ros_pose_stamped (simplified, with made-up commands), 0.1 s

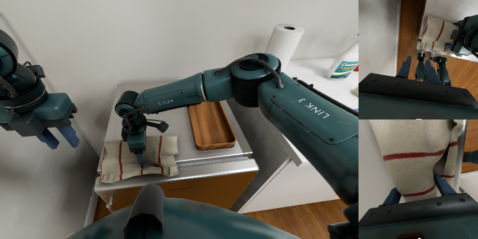R 442 69 864, -2 1 -100, -100 0 2, 79. L 366 217 1051, 0 1 -100, -4 -100 -1, 35. Base. Head -9 46. Camera 109 -12 1353, 68 -11 -72, -15 -99 0
right_pose: {position: {x: 0.4422, y: 0.0689, z: 0.8644}, orientation: {x: 0.706, y: -0.708, z: -0.008, w: 0.003}}
right_gripper: {position: 0.0793}
left_pose: {position: {x: 0.3657, y: 0.2167, z: 1.0511}, orientation: {x: -1.000, y: 0.019, z: -0.002, w: 0.004}}
left_gripper: {position: 0.0349}
base: {forward: 0.0000, left: 0.0000, turn_left: 0.000}
head: {pan: -0.153, tilt: 0.805}

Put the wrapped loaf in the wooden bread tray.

right_pose: {position: {x: 0.4422, y: 0.0689, z: 0.8644}, orientation: {x: 0.706, y: -0.708, z: -0.008, w: 0.004}}
right_gripper: {position: 0.0763}
left_pose: {position: {x: 0.3656, y: 0.2167, z: 1.0513}, orientation: {x: -1.000, y: 0.019, z: -0.002, w: 0.004}}
base: {forward: 0.0000, left: -0.0002, turn_left: 0.000}
head: {pan: -0.150, tilt: 0.804}
